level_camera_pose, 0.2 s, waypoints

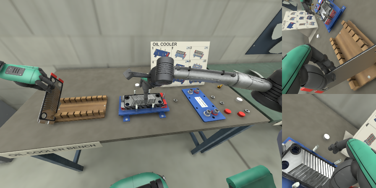R 24 328 346, -9 100 3, -14 -4 99, 96, tips 15 -10 124, 23 103 125, 6 104 126, -10 41 64, -21 39 59. L -422 303 327, 0 93 36, -99 5 -11, 0, tips 15 -40 125, 24 -54 126, 6 -54 125, -10 -42 57, -21 -41 52. Base. Head -14 37. Camera 1295, 2 70 72, 100 -3 0
R506582336491600503486496599096t500500500i500500500m500500500r500500500l500500500 L395576332500593536401505489000t500500500i500500500m500500500r500500500l500500500 B500500500 E500500

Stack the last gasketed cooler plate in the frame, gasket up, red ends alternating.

R500572337477597491490507599096t500500501m500499500r500500501 L395569329499583555401505491000t502482493i497510496m500507496l500499499
